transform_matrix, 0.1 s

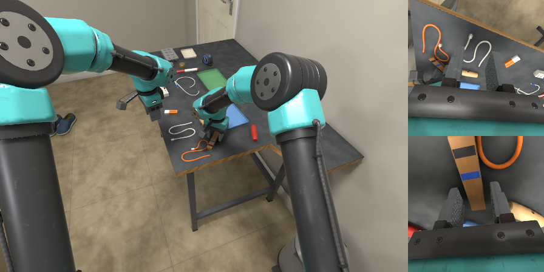R 678 -30 821, 0 0 -100, 36 93 0, 41. L 632 206 980, 0 0 -100, 83 56 0, 34. Camera 49 2 1500, 67 2 -74, 3 -100 0
right matrix: -0.935 0.355 0.005 0.678 0.355 0.935 0.001 -0.030 -0.004 0.003 -1.000 0.821; gripper: 0.041
left matrix: -0.558 0.830 0.000 0.632 0.830 0.558 -0.005 0.206 -0.004 -0.002 -1.000 0.980; gripper: 0.034

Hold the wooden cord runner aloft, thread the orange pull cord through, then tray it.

right matrix: -0.935 0.354 0.007 0.679 0.354 0.935 0.003 -0.030 -0.006 0.005 -1.000 0.817
